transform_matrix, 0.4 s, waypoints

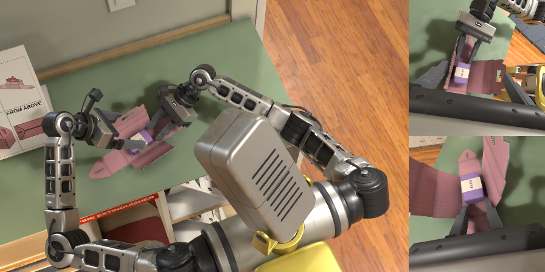R 494 134 916, -17 76 -63, 97 22 1, 33. L 467 207 1029, -2 -73 -69, -94 -22 25, 110. Base. Camera -287 266 2481, 41 -14 -90, -38 -93 -2
right matrix: -0.146 0.975 -0.169 0.494 0.609 0.224 0.761 0.134 0.779 0.008 -0.627 0.916; gripper: 0.033
left matrix: 0.334 -0.942 -0.017 0.467 -0.652 -0.218 -0.726 0.207 0.681 0.254 -0.687 1.029; gripper: 0.110
base: 0.000 0.000 0.000

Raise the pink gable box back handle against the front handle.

right matrix: -0.146 0.975 -0.168 0.494 0.630 0.222 0.744 0.132 0.763 0.003 -0.646 0.904
left matrix: 0.232 -0.969 0.080 0.419 -0.675 -0.220 -0.704 0.197 0.700 0.109 -0.706 1.015
